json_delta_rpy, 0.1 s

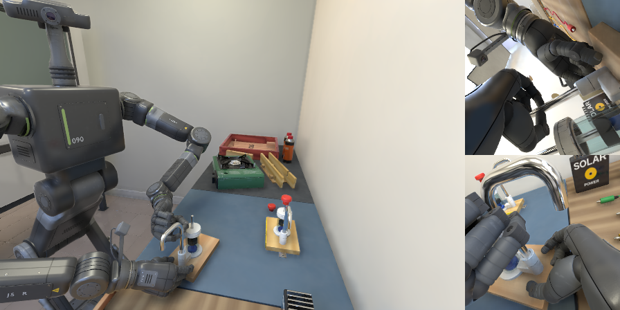R 466 -69 829, -1 85 -53, 100 2 1, 33, tips 16 14 124, 15 81 125, 6 44 74, -10 40 66, -22 40 60. L 476 -60 928, 100 -9 -4, 9 99 -5, 0, tips 14 -37 105, 19 -56 107, 6 -45 63, -10 -43 56, -22 -42 51. Base. Camera 767 -464 1327, -35 88 -32, 92 38 4

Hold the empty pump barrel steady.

{"right": {"position": {"x": 0.6, "y": -0.3, "z": -0.4}, "grip": 0.40}, "left": {"position": {"x": 0.5, "y": 0.0, "z": 2.0}}}
